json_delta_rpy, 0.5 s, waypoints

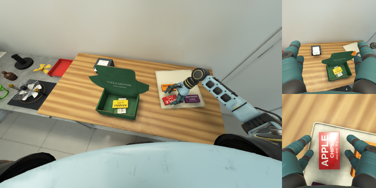R 411 -228 53, -9 49 -87, 98 18 0, 71, tips 19 -44 131, 19 44 132, -19 44 131, -19 -44 131. L 367 321 562, 79 -47 -39, -46 -88 13, 112, tips 19 66 131, 19 -66 131, -19 -66 131, -19 66 131. Base. Head -5 60. Camera 118 -6 647, 49 -5 -87, -9 -100 0

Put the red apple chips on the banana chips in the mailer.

{"right": {"position": {"x": -0.6, "y": 4.3, "z": -25.3}, "rotation": {"roll": -0.1, "pitch": 0.1, "yaw": 0.5}, "thumb": {"thumb_x": 0.0, "thumb_y": -0.1, "thumb_z": 0.0}, "index": {"index_x": 0.0, "index_y": 0.3, "index_z": 0.0}, "middle": {"middle_x": 0.0, "middle_y": 0.1, "middle_z": -0.1}, "ring": {"ring_x": 0.0, "ring_y": -0.3, "ring_z": 0.0}}, "left": {"position": {"x": 0.2, "y": 0.1, "z": -0.1}, "index": {"index_x": 0.0, "index_y": -0.1, "index_z": 0.0}, "middle": {"middle_x": 0.0, "middle_y": -0.1, "middle_z": -0.1}, "ring": {"ring_x": 0.0, "ring_y": 0.1, "ring_z": 0.0}}, "base": {"forward": -0.1, "left": 0.0, "turn_left": 0.0}}
